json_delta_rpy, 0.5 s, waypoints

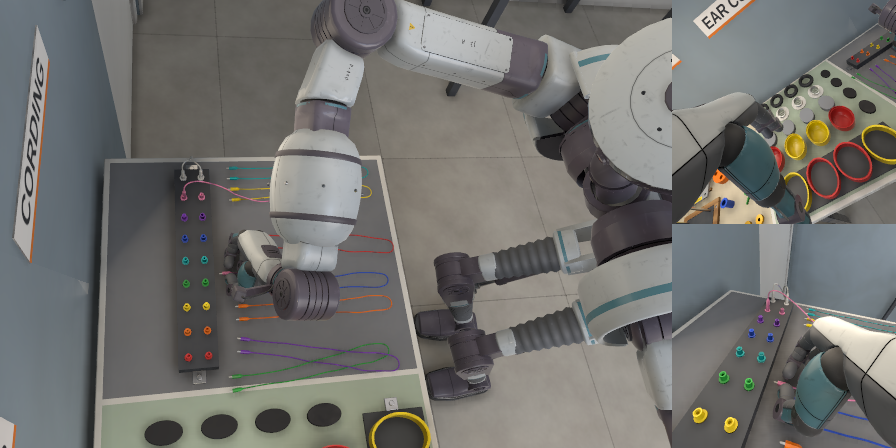R 759 7 2, 42 -1 -91, -2 -100 0, 1, tips 24 43 133, 27 74 135, 8 54 93. L 435 518 252, 0 0 -100, -100 0 0, 119, tips 21 14 152, 30 -130 154, 6 -130 154. Base. Camera 805 437 1068, -22 -44 -87, -98 11 19

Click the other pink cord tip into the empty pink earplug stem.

{"right": {"position": {"x": 0.0, "y": 0.0, "z": -2.0}, "rotation": {"roll": 0.0, "pitch": -0.1, "yaw": 0.0}, "grip": 0.00, "thumb": {"thumb_x": 0.2, "thumb_y": 7.1, "thumb_z": 0.0}, "index": {"index_x": 0.8, "index_y": -7.3, "index_z": -0.1}, "middle": {"middle_x": -0.1, "middle_y": 0.1, "middle_z": 0.2}}, "left": {"position": {"x": 0.0, "y": 0.1, "z": 0.0}}, "base": {"forward": 0.0, "left": -0.1, "turn_left": 0.0}}
